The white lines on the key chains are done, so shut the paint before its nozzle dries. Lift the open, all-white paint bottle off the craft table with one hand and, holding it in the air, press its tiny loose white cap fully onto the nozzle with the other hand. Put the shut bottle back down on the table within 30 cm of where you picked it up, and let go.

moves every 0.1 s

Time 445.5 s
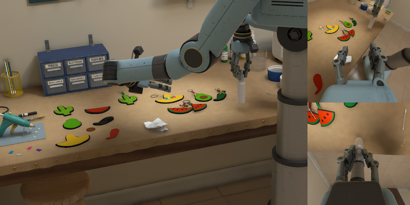C523 R567671704497600502594502534019e641618669 L491657658561546564577485437060e521606582

R503517501501500499500
R501509500
R500503499
hold
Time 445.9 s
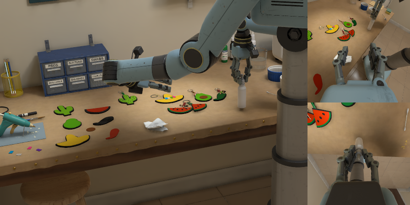C523 R568675704498600502594501534019e641618667 L491657658561546564577485437060e521606582

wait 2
R500501500
R500503500
R500505500
R500506500
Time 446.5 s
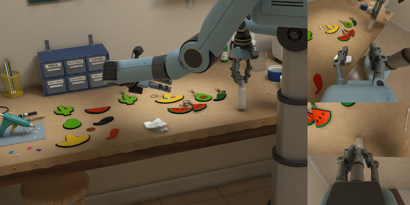C523 R567676704498600502594501534019e641618667 L491657658561546564577485437060e521606582

R500506500
R500505500
R500505500
R500499500
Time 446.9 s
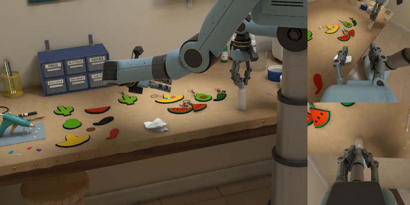C523 R567678704498600502594501534019e640618667 L491657658561546564577485437060e521606582

hold
hold
R501500499
hold
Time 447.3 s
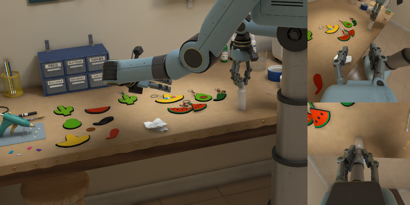C523 R567677704498600502594501534019e641618667 L491657658561546564577485437060e521606582

hold
R500500500500500500537
hold
hold
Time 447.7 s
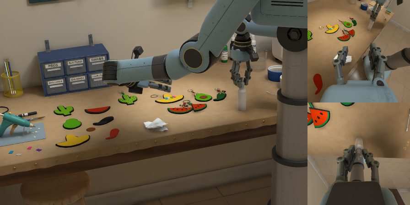C523 R568678704498600502594501534026e641618667 L491657658561546564577485437060e521606582

hold
hold
hold
R500499500
